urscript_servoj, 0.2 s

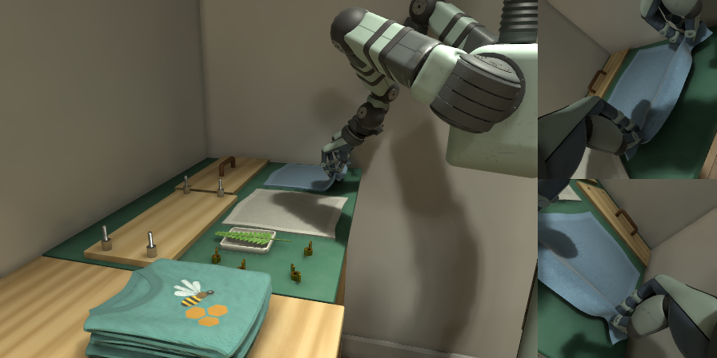R joints 133 8 -6 115 -16 18 -28, 520 -216 49, 4 1 -100, 96 28 4, 2, tips 13 23 104, 16 37 104, 6 38 106, -11 38 102. L joints 115 -14 59 101 67 16 29, 456 -60 50, 2 0 -100, -100 -7 -2, 0, tips 13 -30 104, 17 -41 105, 3 -42 104, -10 -39 103. Torso joints 684. Base. Camera -60 889 378, 59 -74 -31, -78 -62 -1
servoj([2.3134, 0.1466, -0.1105, 2.0012, -0.2874, 0.3159, -0.4815]) # right
rq_move(250) # right
set_thumb([0.013, 0.023, 0.104]) # right
set_index([0.016, 0.037, 0.104]) # right
set_middle([0.006, 0.038, 0.106]) # right
set_ring([-0.011, 0.038, 0.102]) # right
servoj([2.0101, -0.2506, 1.0251, 1.7591, 1.1703, 0.2831, 0.4986]) # left
rq_move(255) # left
set_thumb([0.013, -0.030, 0.104]) # left
set_index([0.017, -0.041, 0.105]) # left
set_middle([0.003, -0.042, 0.104]) # left
set_ring([-0.010, -0.039, 0.103]) # left
set_torso([0.684])
set_base([0.000, 0.000, 0.0000])

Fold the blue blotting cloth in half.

servoj([2.3580, 0.1211, -0.0936, 1.9469, -0.2593, 0.2281, -0.4258]) # right
rq_move(255) # right
set_thumb([0.015, 0.041, 0.099]) # right
set_index([0.017, 0.030, 0.100]) # right
set_middle([0.004, 0.032, 0.103]) # right
servoj([2.0476, -0.1962, 1.0206, 1.7167, 1.1370, 0.2466, 0.4039]) # left
set_thumb([0.014, -0.046, 0.098]) # left
set_index([0.016, -0.028, 0.100]) # left
set_middle([0.003, -0.041, 0.103]) # left
